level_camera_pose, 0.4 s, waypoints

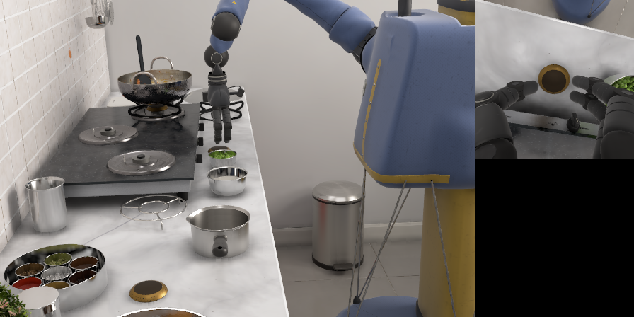R -78 607 2011, 0 100 1, 18 0 -98, 56, tips 0 -40 165, 15 39 167, -15 39 167. Base. Camera 658, -1 32 95, 100 4 0
R481652753500600501518500402056t500500500i500500500m500500500 B500500500

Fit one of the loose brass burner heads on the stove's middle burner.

R479661753501600501518500402057t500500501i500500499m500500499
